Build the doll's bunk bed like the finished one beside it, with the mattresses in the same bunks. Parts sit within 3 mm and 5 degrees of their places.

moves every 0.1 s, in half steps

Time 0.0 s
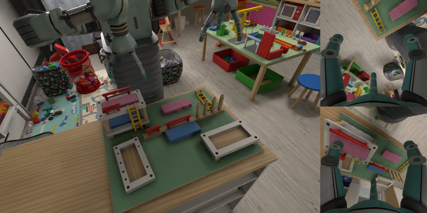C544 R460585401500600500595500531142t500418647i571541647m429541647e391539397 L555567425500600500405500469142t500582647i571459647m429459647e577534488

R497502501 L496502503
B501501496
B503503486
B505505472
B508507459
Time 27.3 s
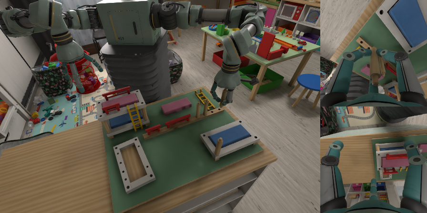C544 R412585394500600500597500474142t500418647i571541647m429541647e351539428 L556619378500600500508500400013t500515645i512493645m488493645e591561441

L581488387
L582490385e463512422
L581494387e454508415
L578508392
L569530404499502497500
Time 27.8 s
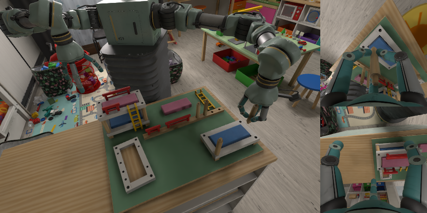C544 R412585394500600500597500474142t500418647i571541647m429541647e351539428 L575619352499600500508501400013t500515645i512493645m488493645e583565425

L549550433
L528558463
L511546488
hold
hold
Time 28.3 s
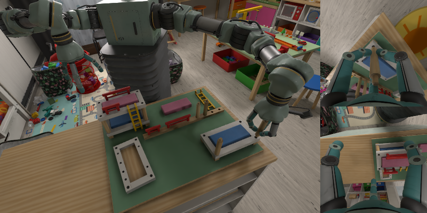C544 R412585394500600500597500474142t500418647i571541647m429541647e351539428 L580627345500600500507500400013t500515645i512493645m488493645e576569416

hold
hold
L498502503497500501500
L499504506495500502500
L499510506
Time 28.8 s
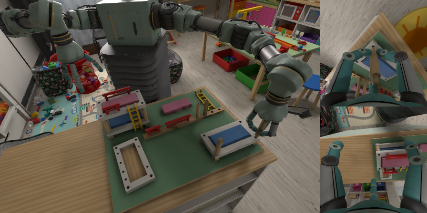C544 R412585394500600500597500474142t500418647i571541647m429541647e351539428 L580628345500600498507498400013t500515645i512493645m488493645e577569417

L499516506
L498520503
L498520503
L498514503
hold
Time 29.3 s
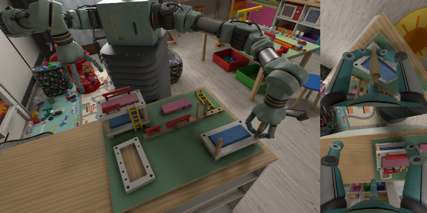C544 R412585394500600500597500474142t500418647i571541647m429541647e351539428 L580631346499600498507498400013t500515645i512493645m488493645e578571418

L498502503
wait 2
L499502502t500495498i494504497m507504497
L499504502t500501500i499500500m501500500
Lt500502500i501499500m499499500
Lt500502500i502499500m498499500
Lt500503500i503498500m497498500
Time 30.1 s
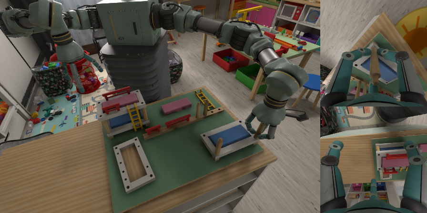C544 R412585394500600500597500474142t500418647i571541647m429541647e351539428 L580632346499600498507498400017t500518646i513492645m486492645e577571418

Lt500506500i506496500m494497500
Lt500506501i507496501m494497501
L498496503m495497501
L498472503t500502501m497498501
L498440503i502499501m498499501
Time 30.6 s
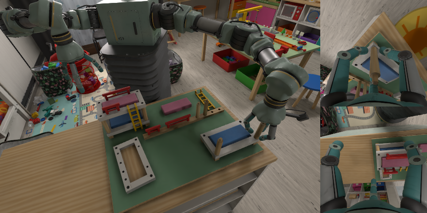C544 R412585394500600500597500474142t500418647i571541647m429541647e351539428 L580631345499600498507498400032t500524646i521488646m480488646e578570418

L498404503t500501500
L493380508
L478374522
L459386541
L433420568
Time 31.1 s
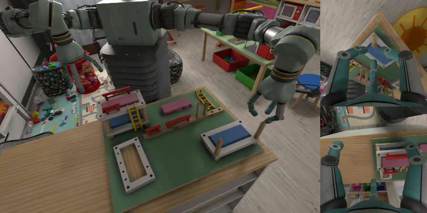C544 R412585394500600500597500474142t500418647i571541647m429541647e351539428 L577606348499600497507497400034t500525647i522488647m478488647e580561420

L415458588
L404484600503498499500
L399498604
L397502603
L397508603503500502500
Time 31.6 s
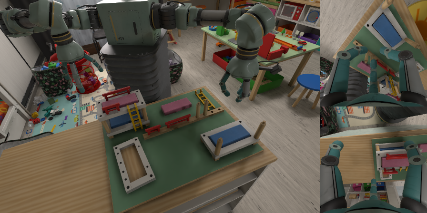C544 R412585394500600500597500474142t500418647i571541647m429541647e351539428 L557600369501600498508498400034t500525647i522488647m478488647e587559431

L400526598503500502500
L412554588
L438592562
L464620535
L484636516
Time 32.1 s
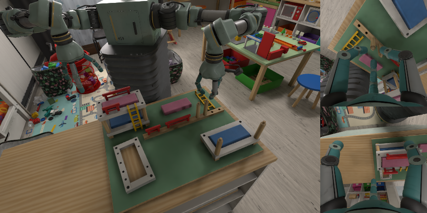C544 R412585394500600500597500474142t500418647i571541647m429541647e351539428 L540614385501600499508499400034t500525647i522488647m478488647e589562435

L493636508502500501500
L497614505
L498588503
L499550502
hold
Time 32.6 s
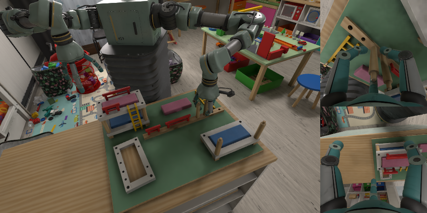C544 R412585394500600500597500474142t500418647i571541647m429541647e351539428 L539637386500600500508500400034t500525647i522488647m478488647e588567434

L499506502
L498502503
hold
Lt500496500i496502500m504502500
Lt500489500i491505500m509505500
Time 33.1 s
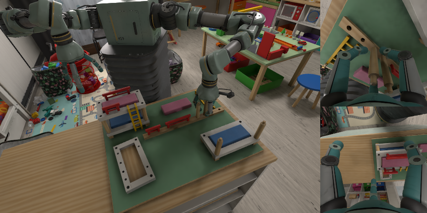C544 R412585394500600500597500474142t500418647i571541647m429541647e351539428 L539638386500600500508500400030t500523647i520489647m480489647e588567434

Lt500496499i495503498m505503498
Lt500498500i497502500m503502500
Lt500499499i498501499m502501499
Lt500493498i492504497m508504497
Lt500498500i498501500m502501500
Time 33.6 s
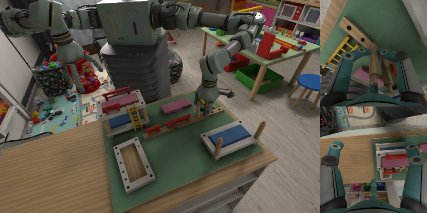C544 R412585394500600500597500474142t500418647i571541647m429541647e351539428 L539638386500600500508500400015t500516646i513492645m487492645e588567434

Lt500502501i501500501m499500501
Lt500497498i495503497m505503497
Lt500491496i488507493m512507493
L499496502t500489494i485508491m515508491
L499474502t500490495m513508492
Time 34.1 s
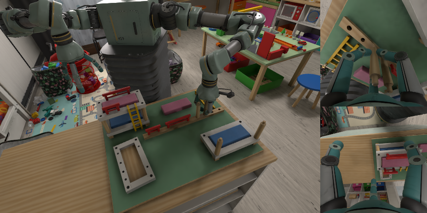C544 R412585394500600500597500474142t500418647i571541647m429541647e351539428 L539637386500600500508500400013t500515645i512493645m488493645e588567434

L499446502i487507493
L499418502
L498404499
L495400484
L489408462
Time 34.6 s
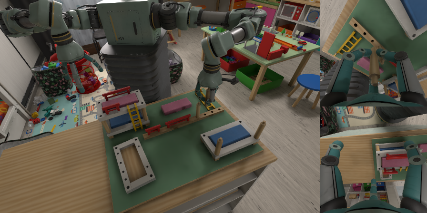C544 R412585394500600500597500474142t500418647i571541647m429541647e351539428 L539618384500600500508500400013t500515645i512493645m488493645e589564435

L480434425
L470464394
L464488375e433502399
L465504373e425502401
L473538396
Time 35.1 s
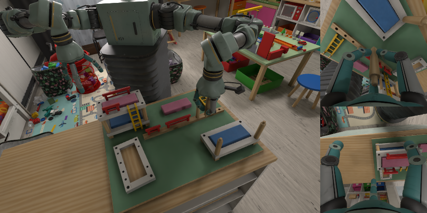C544 R412586394500600500597500474142t500418647i571541647m429541647e351539428 L533612359500600501508501400013t500515645i512493645m488493645e577565416

L480572425
L490588460
L495578484
L498550499
hold
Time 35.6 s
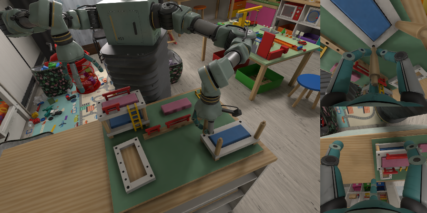C544 R412585394500600500597500474142t500418647i571541647m429541647e351539428 L531627351500600500508500400013t500515645i512493645m488493645e570572410

hold
hold
hold
L501502503
L503504504497500501500
L501510503
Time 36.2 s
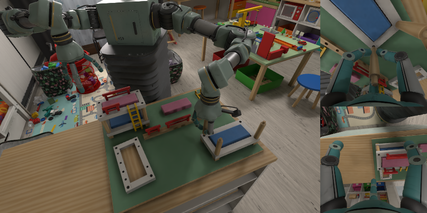C544 R412585394500600500597500474142t500418647i571541647m429541647e351539428 L531628351500600500508500400013t500515645i512493645m488493645e571572410

L500516504
L498520503
L498520503
L499514502
L499508502
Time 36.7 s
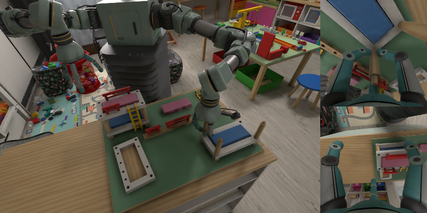C544 R412585394500600500597500474142t500418647i571541647m429541647e351539428 L531631352500600499508499400013t500515645i512493645m488493645e571574411

hold
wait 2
L498502503t500495498i493504497m506504497
L498504503t500500501i499500500m501500500
Lt500501500i501499500m499499500
Lt500502500i502499500m498499500
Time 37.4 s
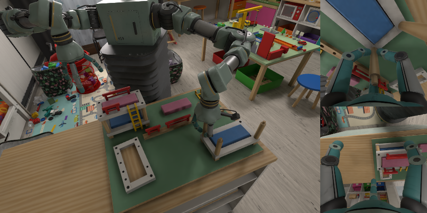C544 R412585394500600500597500474142t500418647i571541647m429541647e351539428 L531632352500600499508499400016t500517646i513492646m487492646e571574411

Lt500504499i503498499m497498499
Lt500507500i507496500m493496500
L499500502i507496501m493496501
L499496502t500504501
L499472502
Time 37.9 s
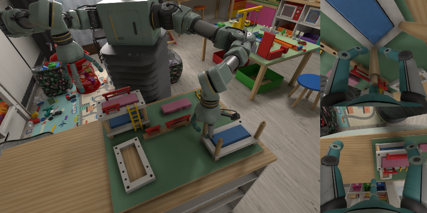C544 R412585394500600500597500474142t500418647i571541647m429541647e351539428 L531632352500600499508499400032t500524646i521488646m479488646e571574411

L499442502t500501501m498499501
L499406502i501499500
L500382504
L498372515
L497380530
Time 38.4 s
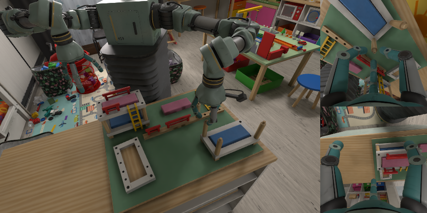C544 R412585394500600500597500474142t500418647i571541647m429541647e351539428 L531609352500600498508499400035t500525647i522487646m478487647e571565410

L496420569
L495470605
L496522626503500499500
L496556623
L495588600
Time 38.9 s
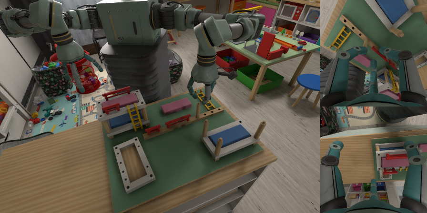C544 R412585394500600500597500474142t500418647i571541647m429541647e351539428 L531607375500600499508499400035t500525647i522487646m478487647e581562421

L494610572
L496626544
L497630521
L499612511
L498586503
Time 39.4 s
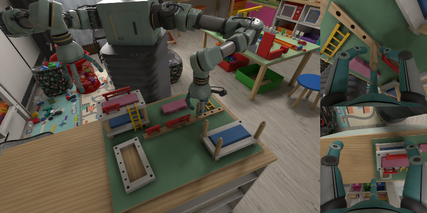C544 R412585394500600500597500474142t500418647i571541647m429541647e351539428 L530634382500600500508500400035t500525647i522487646m478487647e584570427

L499548502
L499522502
hold
hold
hold
Lt500491500i494504501m507504500
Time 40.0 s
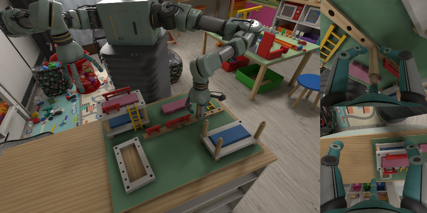C544 R412585394500600500597500474142t500418647i571541647m429541647e351539428 L530638382500600500508500400034t500525647i522487646m478487647e584572427

Lt500489500i491506501m510506500
Lt500498499i498502499m503502499
Lt500494497i491505496m509505496
Lt500498499i497502499m502501499
Lt500493498i492505497m508504497
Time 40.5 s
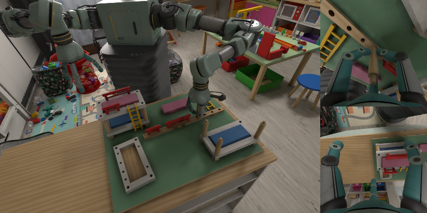C544 R412585394500600500597500474142t500418647i571541647m429541647e351539428 L530638382500600500508500400016t500516646i514492646m487492646e584572427

Lt500490496i487507494m512507494
Lt500488494i484509491m515509491
L499488502
L499462502i486508492
L515442497t500489495
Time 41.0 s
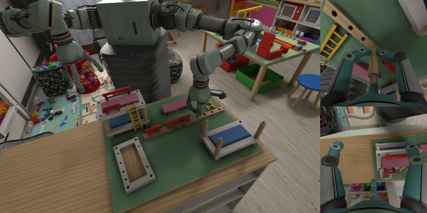C544 R412585394500600500597500474142t500418647i571541647m429541647e351539428 L530634382500600500508500400013t500514645i512493645m488493645e584571427

L544436488
L576446474
L601462462
L616476457
L620484457
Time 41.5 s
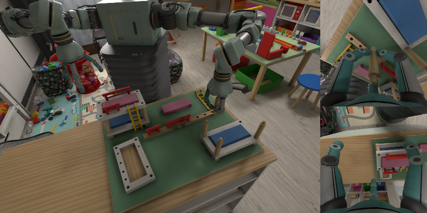C544 R412585394500600500597500474142t500418647i571541647m429541647e351539428 L550624375500600500508500400013t500514645i512493645m488493645e588565433

L620488457
L617492458
L600506464
L567526478
L533534491
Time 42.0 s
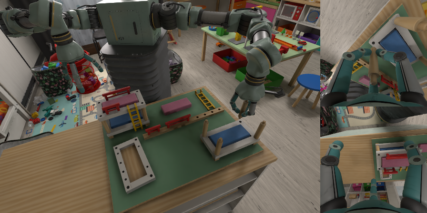C544 R412585394500600500597500474142t500418647i571541647m429541647e351539428 L572625366499600500508500400013t500514645i512493645m488493645e589564435

L511526497
L502510501
hold
hold
L498502503499500497500
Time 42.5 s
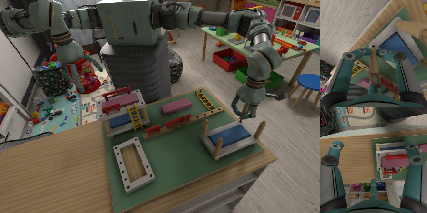C544 R412585394500600500597500474142t500418647i571541647m429541647e351539428 L573627366500600500508500400013t500514645i512493645m488493645e589564435

L498506503
L496512503499500497500
L498516503
L498520503
L498520503
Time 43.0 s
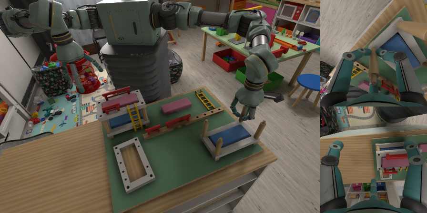C544 R412585394500600500597500474142t500418647i571541647m429541647e351539428 L572630366501600500508499400013t500514645i512493645m488493645e589565435

hold
hold
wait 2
L499502502t500494497i492504496m507504496
L499504502t500500501i499500500m501500500
Lt500502500i501499500m499499500
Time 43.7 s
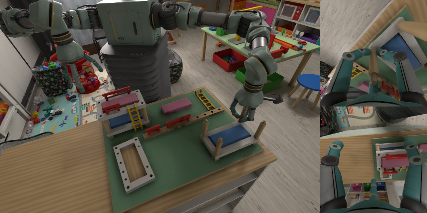C544 R412585394500600500597500474142t500418647i571541647m429541647e351539428 L572632366501600499508499400015t500516646i513492646m487492646e589565435

Lt500503500i502499500m498499500
Lt500503499i503499499m497498499
Lt500507500i507496500m494496500
Lt500507501m494496501
L498496503i505497501m495497501
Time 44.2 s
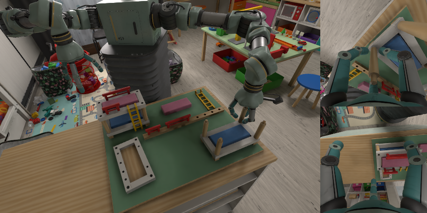C544 R412585394500600500597500474142t500418647i571541647m429541647e351539428 L572632366501600500508499400030t500523646i520489646m480488646e589566435

L498470503
L501438503t500501500
L499400502t500501500
L495376502500502500500
L475374495500508500500
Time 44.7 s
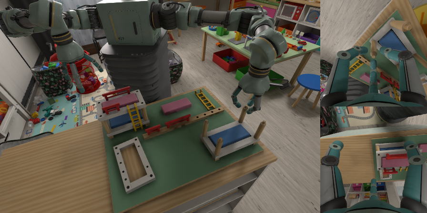C544 R412585394500600500597500474142t500418647i571541647m429541647e351539428 L572613366501600499507499400034t500525647i521488646m479487646e589563435

L448390487500516500500
L412436474500528500500
L381480464500538500500
L366510458500542500500e446502415
L360520456500544500500e437502412
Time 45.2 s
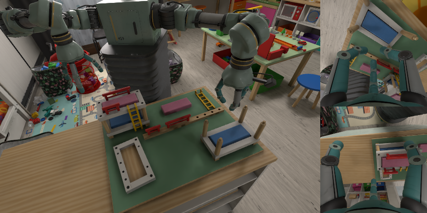C544 R412586394500600500597500474142t500418647i571541647m429541647e351539428 L550603358501600499483499402034t500525647i521488646m479487646e582562422

L360520456500544500500e429504413
L360520456500546500500e420508412
L361518457500546500500
L361518457502546501500
L361518457499544502500
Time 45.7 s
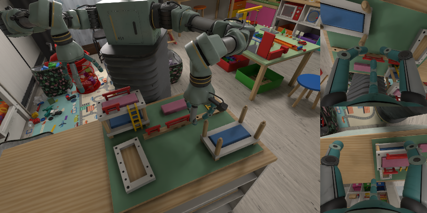C544 R412585394500600500597500474142t500418647i571541647m429541647e351539428 L519607348501600500449500414034t500525647i521488646m479487646e564564403

L360518456499544502500
L360520456499544502500
L360520456500546500500
L361522457500546500500
L364528457500544500500
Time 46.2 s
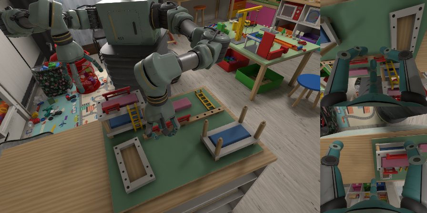C544 R412585394500600500597500474142t500418647i571541647m429541647e351539428 L487612337500600500422500437034t500525647i521488646m479487646e539564389

L371548460500540500500
L382568465497538501500e370530474
L407596474497530501500
L433614481497522501500
L462610490499512502500
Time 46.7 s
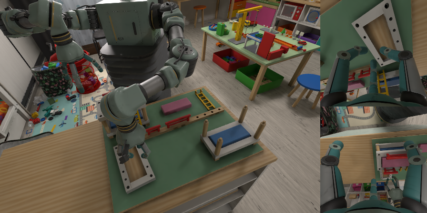C544 R412585394500600500597500474142t500418647i571541647m429541647e352539428 L465630330500600500409500458034t500525647i521488646m479487646e513572384

L481590497499506502500
L493554501
hold
L499504502498500499500
L500500504
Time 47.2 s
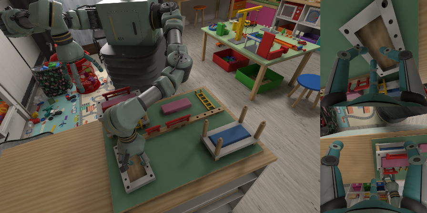C544 R412585394500600500597500474142t500418647i571541647m429541647e352539428 L464640329500600500409500459034t500525647i521488646m479487646e508579384

hold
hold
L501502503t500504500i504497500m496498500
Lt500513500i512493500m489494500
Lt500520500i518490500m482490500
L498502503t500524500i522488500m478487500
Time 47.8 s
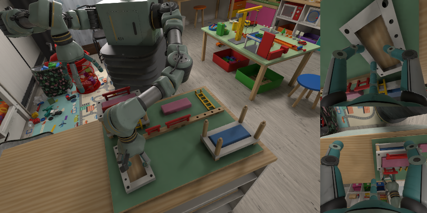C544 R412585394500600500597500474142t500418647i571541647m429541647e352539428 L464640329500600500409500459057t500538647i531482647m469482646e509579384

Lt500525500i523487500m476487500
Lt500525500i524486500m476486500
Lt500526500i524486500m476486500
Lt500523497i523486496m477486496
Lt500524491i522487490m478487490
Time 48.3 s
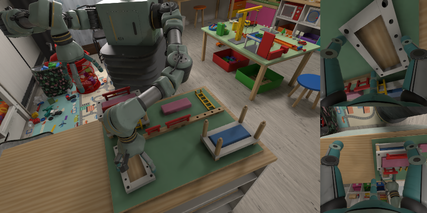C544 R412585394500600500597500474142t500418647i571541647m429541647e352539428 L464640329500600500409500459142t500579647i569460647m431460646e508579384

Lt500517491
Lt500509494
Lt500504498
hold
L501504503
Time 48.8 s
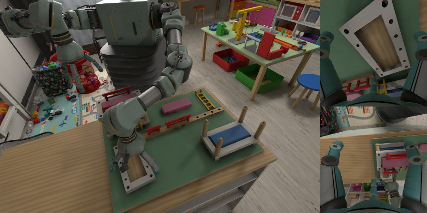C544 R412585394500600500597500474142t500418647i571541647m429541647e352539428 L464640329500600500409500459142t500596638i583452638m417452638e508579384

L501520503
L503536504
L502532505
L501518503
hold
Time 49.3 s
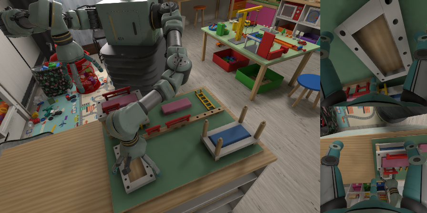C544 R412585394500600500597500474142t500418647i571541647m429541647e352539428 L464645330500600500409500459142t500596638i583452638m417452637e508581385

hold
hold
L498502503t500488507i493504505m507504505
L498504503t500484509i490506508m510506508
Lt500486506i490506507m509506507
Lt500492502i490506505m509506505
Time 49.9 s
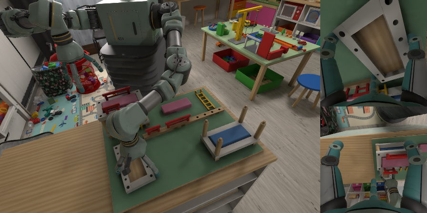C544 R412585394500600500597500474142t500418647i571541647m429541647e352539428 L464645329500600500409500459142t500583646i575457644m425456644e508582385

Lt500506497i490506503m511506503
Lt500508497i492505502m503502501
Lt500506497i489507501m496498499
Lt500493503i491506504m510506504
Lt500484506i483511505m523514506
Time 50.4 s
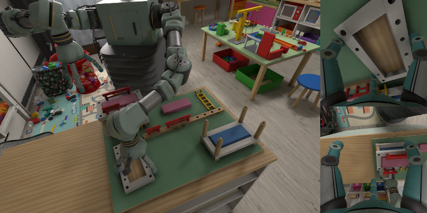C544 R412585394500600500597500474142t500418647i571541647m429541647e352539428 L464645329500600500409500459142t500588643i562464647m430459646e508582385

L498496503t500479507i476515504m531518505
L503472504t500480506i477516502m520515503
L507442504500498500500t500474507i480519499m517517500
L522404501499490502500t500475507i489520498m507517499
L541382504500482500500i487516499m515516499e543434492
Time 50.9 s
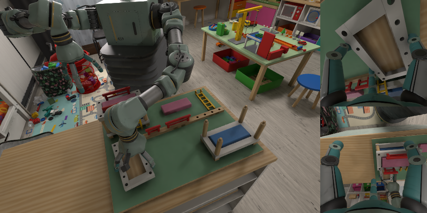C544 R412586394500600500597500474142t500418647i571541647m429541647e352539428 L466637329500600500410500457120t500586644i546465650m452465650e511577384

L570380507500470500500
L592392508500460500500
L613416506500452500500i490518500m510517500
L627436506502446501500
L634450506502442501500
